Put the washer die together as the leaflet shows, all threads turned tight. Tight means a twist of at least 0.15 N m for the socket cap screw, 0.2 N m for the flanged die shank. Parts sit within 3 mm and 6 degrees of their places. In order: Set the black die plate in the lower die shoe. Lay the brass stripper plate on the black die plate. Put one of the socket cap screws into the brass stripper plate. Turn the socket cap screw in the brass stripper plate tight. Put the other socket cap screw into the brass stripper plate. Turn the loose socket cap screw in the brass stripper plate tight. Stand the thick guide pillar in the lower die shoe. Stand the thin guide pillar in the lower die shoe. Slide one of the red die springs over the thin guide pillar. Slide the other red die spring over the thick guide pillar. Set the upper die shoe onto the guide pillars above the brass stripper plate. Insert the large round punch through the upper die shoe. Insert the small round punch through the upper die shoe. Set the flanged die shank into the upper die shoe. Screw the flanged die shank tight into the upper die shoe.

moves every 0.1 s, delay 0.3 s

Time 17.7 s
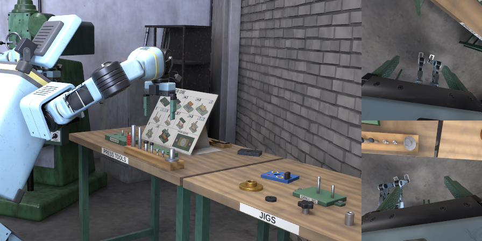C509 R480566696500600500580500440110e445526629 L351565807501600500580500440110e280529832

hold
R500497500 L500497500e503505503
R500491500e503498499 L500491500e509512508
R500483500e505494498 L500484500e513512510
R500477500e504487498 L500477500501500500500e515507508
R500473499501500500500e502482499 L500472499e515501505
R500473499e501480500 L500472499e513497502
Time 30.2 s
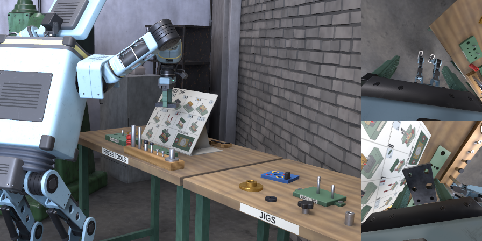C509 R483569802500600500475500403060e484490727 L338541862500600500596500471110e272521864

B501534514
B501532514
B501530513
B501527511
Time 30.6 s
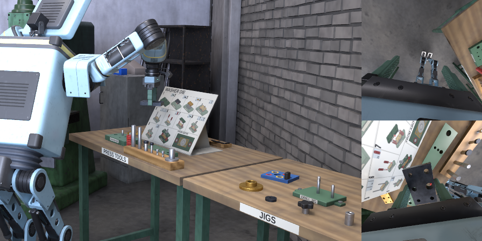C509 R466569813500600500480500402060e469490738 L318541866500600500597500476110e252522865

B501524510
B501521509
B501518507
B500515506
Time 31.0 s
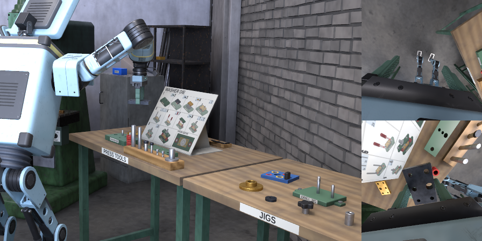C509 R451569821500600500483500401060e457490747 L302541868500600500598500479110e235522866

B500512505
B500508503
B500504502
hold
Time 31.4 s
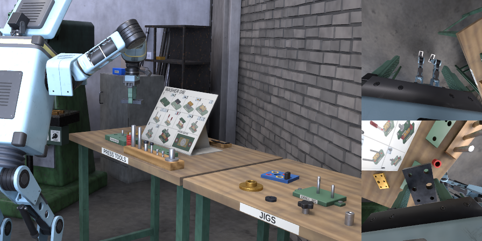C509 R443569825500600500485500401060e449490752 L292541870500600500598500482110e225522865

hold
hold
hold
hold
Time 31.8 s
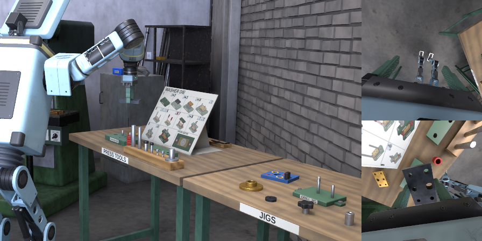C509 R441570826500600500486500401060e447490753 L290541870500600500598500482110e222522865

R497503504500483500500
R494508508500465500500
R493511510500455500500
R493511511500453500500
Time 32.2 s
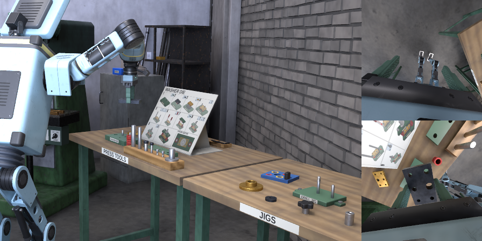C509 R441570826500600500489500401060e447490753 L290541870500600500598500482110e222522865

R492511512500452500500
R492511512500452500500e511519515
R492511511500452500500e508515515
R492512511500451500500e507514515
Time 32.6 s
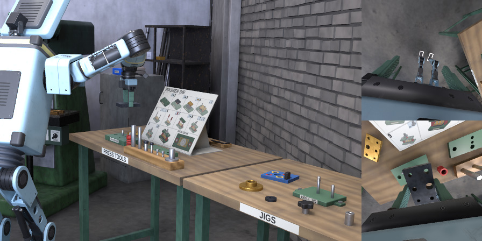C509 R438575831500600500554500416060e454499757 L291541870500600500598500482110e222522865

R492513511501451500500e504510516
R492514511501452500500
R492516511500452499500
R492520511500453499500
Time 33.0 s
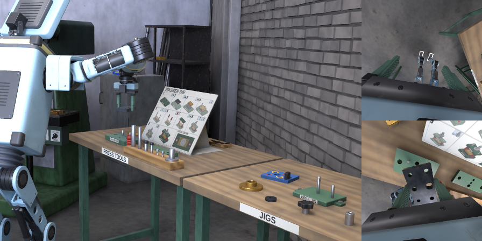C509 R435581836500600500596500474060e458507764 L290541870500600500598500482110e222521865

R494529509500460500500
R496536506500470500500
R498532503500485500500
R499525501500495500500
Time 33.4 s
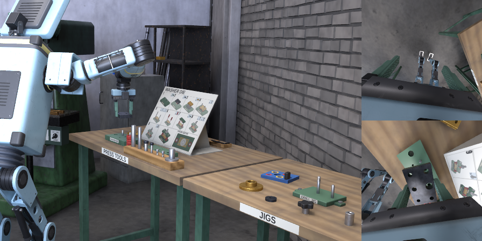C509 R431590841500600500590500543060e459509772 L290541870500600500598500482110e222521865

R499512500
R500502499
hold
hold
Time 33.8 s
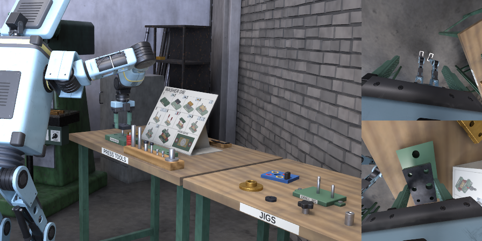C509 R430604842500600500580500560060e459512780 L291541870500600500598500482110e222521865

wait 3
R499499500
R500502499
R501503499
R501503499
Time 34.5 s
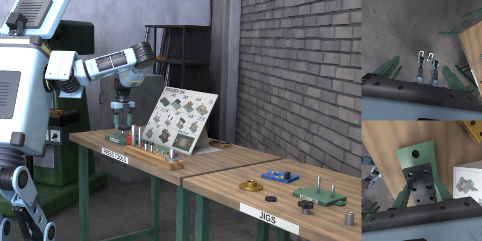C509 R430604842500600500580500560060e459512780 L290541870500600500598500482110e222522865

R500503500
R499504500
R500503500
R500503500
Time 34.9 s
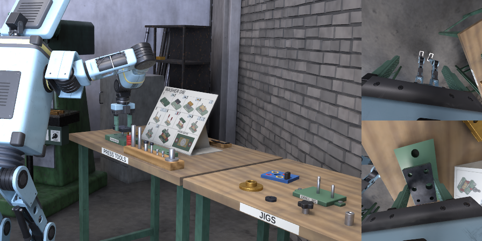C509 R431606842500600500580500560060e459513781 L291541870500600500598500482110e222522865

R500503500
R500503500
R500503500
R499503500
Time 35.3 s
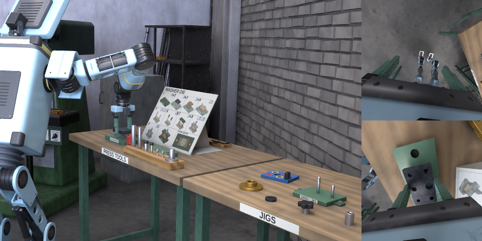C509 R431609842500600500580500560060e459513782 L290541870500600500598500482110e222522865

R499503500
R500503500
R500503500
R500503500
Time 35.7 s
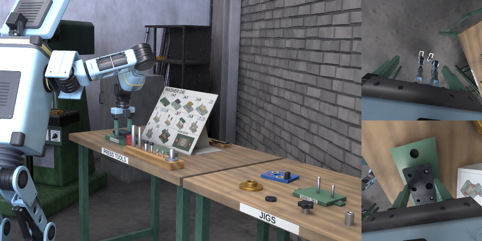C509 R431611842500600500580500560060e459514783 L291541870500600500598500482110e222522865

R499503499
R499503499
R500502500
hold
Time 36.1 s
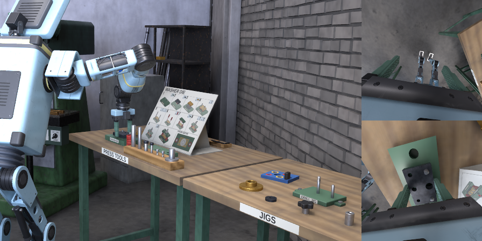C509 R431614842500600500580500560060e459515784 L290541870500600500598500482110e222522865

R500500500
hold
hold
R500498500500500500500
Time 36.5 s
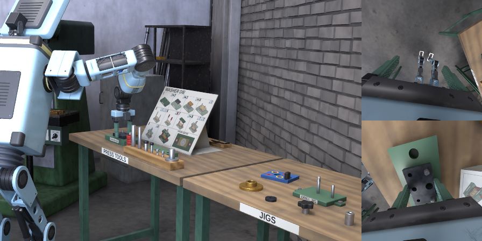C509 R431614842499600500580501560060e459515785 L290541870500600500598500482110e222521865

hold
hold
hold
R500500500500500500514
R500501500
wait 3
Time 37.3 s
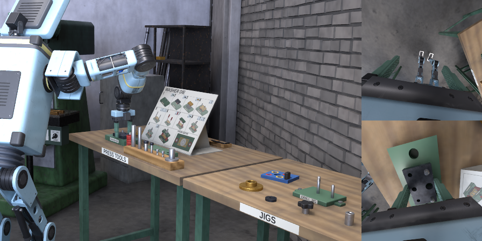C509 R431614842499600500580501560061e459515785 L290540870500600500598500482110e222521865

hold
R500494500
R500480500
R501466501
R506456503
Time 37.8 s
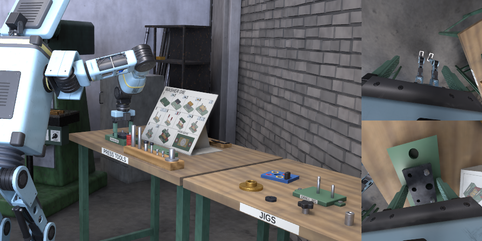C509 R431615842499600500580501560074e459515785 L290541870500600500598500482110e222522865

R515452508
R525455514
R530461517499500499500
R528469515
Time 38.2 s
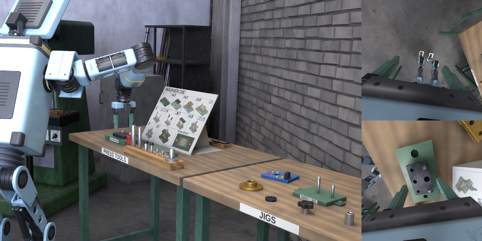C509 R432601842499600501580500560074e459512778 L290541870500600500598500482110e222522865

R520480510
R509491505
hold
R500500500
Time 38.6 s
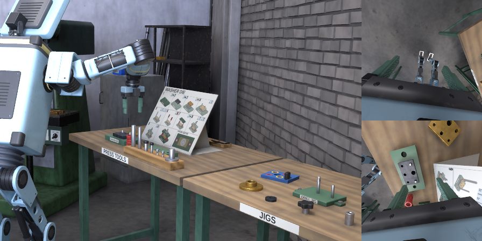C509 R443584849500600500580500560074e458509776 L290541870500600500598500482110e222522865

hold
B500500499
B500499494
B501497487
B501496479
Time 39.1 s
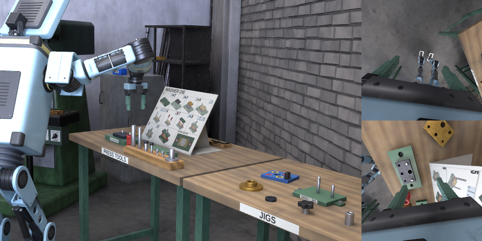C509 R445582850500600500580500560074e458508776 L290541870500600500598500482110e222522865

B501495471
B501493463
R500500500 B502492456
B502490450
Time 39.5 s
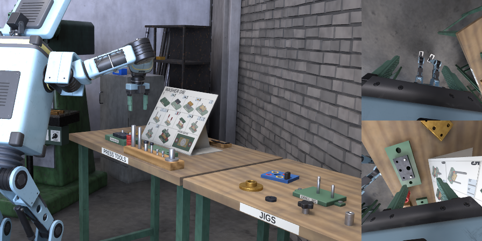C509 R449582845500600500582500557074e459508771 L295541871500600500598500479110e226522868

B502489444
B502488438
B502488433
B502487429
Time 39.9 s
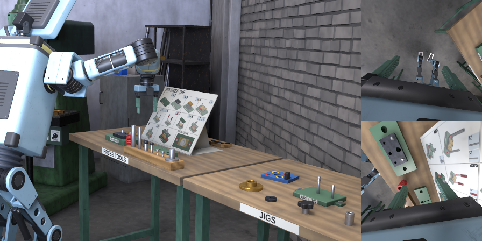C509 R462582828500600500589500546074e462508752 L312541872500600500594500466110e244522879

B502486426
B502485422
B502485419
B503484417
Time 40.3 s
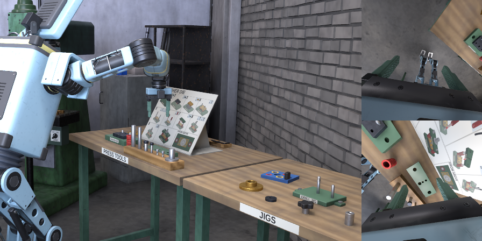C509 R477582797500600500596500528074e462508723 L339541871500600500585500448110e274522891

B503484417
B502484417
B502485417
B502485419
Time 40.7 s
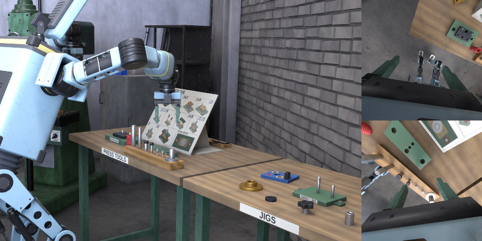C509 R487582756500600500600500504074e455508688 L371541861500600500570500429110e312522897

B502485421
B502485424
B503486427
B503487432
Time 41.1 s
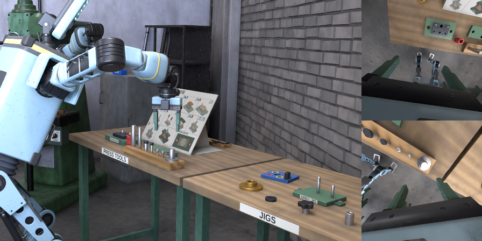C509 R486582713500600500598500479074e438508656 L400540844500600500550500414110e352521893

B502489437
B501489442
B502490448
B502492455
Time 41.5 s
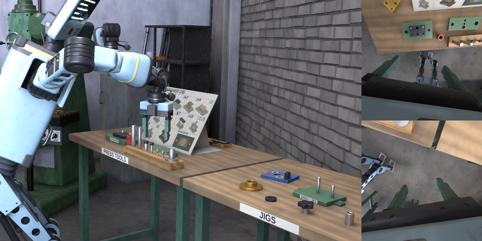C509 R477582676500600500591500458074e417508631 L422540823500600500530500405110e385521881

B501493461
B501494469
B501496477
B501497485
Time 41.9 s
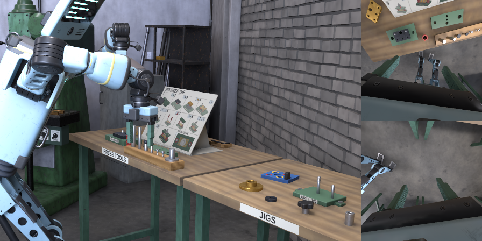C509 R465582651500600500583500444074e399508616 L434540805500600500514500401110e408521868

B500498492
hold
hold
hold
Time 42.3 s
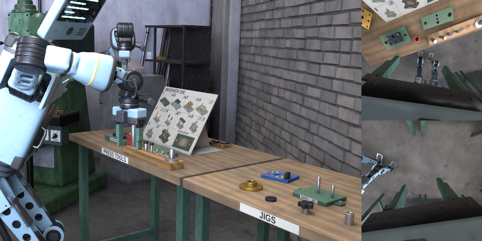C509 R458582641500600500578500437074e389508610 L439540796500600500507500400110e417521861

hold
hold
hold
hold
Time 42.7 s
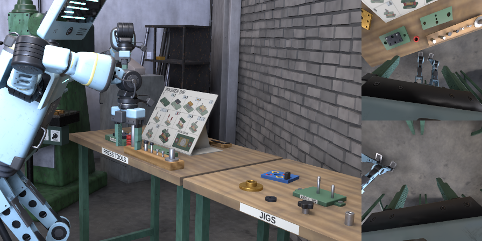C509 R457582640500600500578500437074e389508610 L439540795500600500507500400110e418521861

L501509512500490500500e488497514
L502519526500478500472e472494528
L502526539500467500500e461493536
L502532547500460500500e456498537
L502535550500457500500e459511533
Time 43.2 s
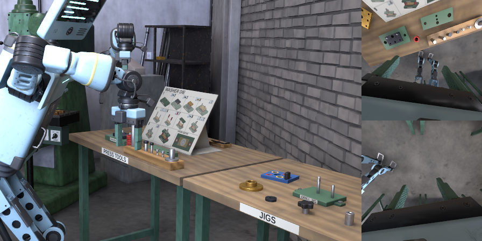C509 R457582640500600500578500437074e389508610 L439542797500600500512500401110e416521863

L503536550500457500500e462519529
L503537551500456500500e463521525
L503535550500457500500e464518520
L503536551501457500500
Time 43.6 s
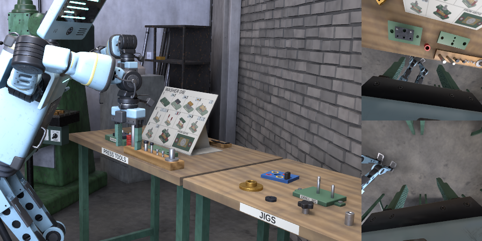C509 R457582640500600500578500437074e389508610 L440555816500600500563500423082e398521878

L503536551501456500500
L503536550500456500500
L503537551501456500500
L503535551501457500500
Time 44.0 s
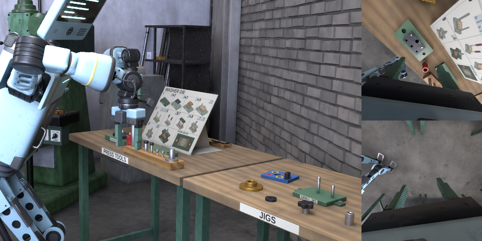C509 R457582640500600500578500437074e389508610 L442571839500600500598500479082e383530887

L503535550501457499500
L503536550501457499500
L503536549501457500500
L503535547500460500500
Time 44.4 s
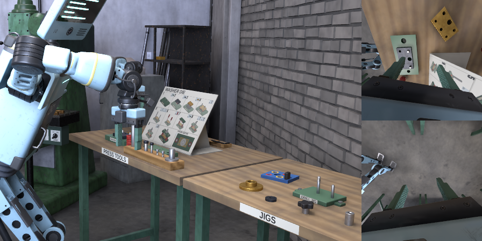C509 R457582640500600500578500437074e389508610 L443587861499600500590501544082e372536891

L503532540501466499500
L502530527501476499500
L501527514500487500500
L501516505500495500500
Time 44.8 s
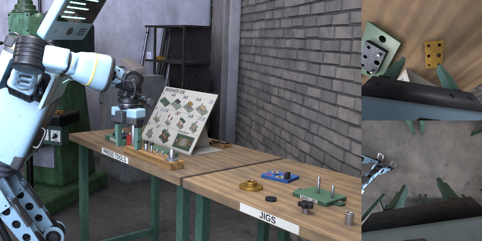C509 R457582640500600500578500437074e389508610 L444603882500600499546501589082e368539891

hold
hold
hold
hold
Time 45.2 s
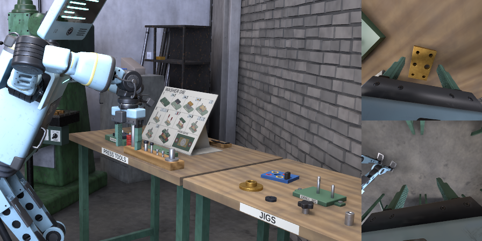C509 R457582640500600500578500437074e389508610 L445614890500600500523500597082e370541891

R500486500 L506505498500501500500
R500470500 L510510497
R501454500 L508514498500501500500
R500446500 L503514500e508500498
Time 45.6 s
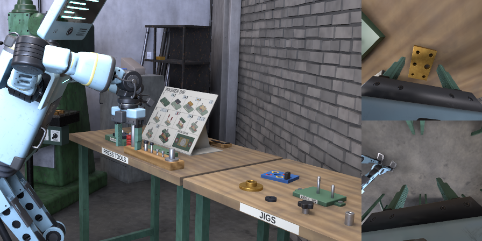C509 R457582640500600500578500437074e389508610 L445614890500600500523500597082e370541891

R500441500 L500509500
R500442500 L501503500500500500460
R499448500 L500502500500500500460
R500450500 L500497500500500500460
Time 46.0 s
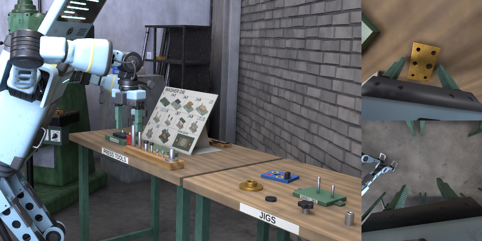C509 R457564640500600500578500437074e386502611 L448619890500600500524500597082e374542890

R500459500 L499487500500500500460
R500470500 L500473499500501499490
R499484499 L499462492500503499490
L496457484500506500490
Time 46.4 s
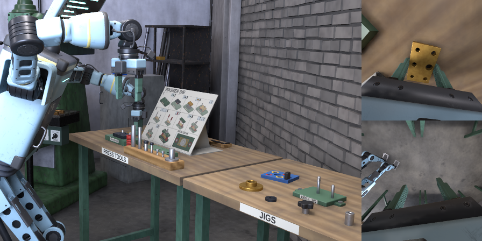C509 R457540640500600500578500437074e384493616 L448620890500600500524500597060e374542890

R500500499 L490466472500511500500
L486480461500516500500
L483489453500520501500
L482492448500521501500
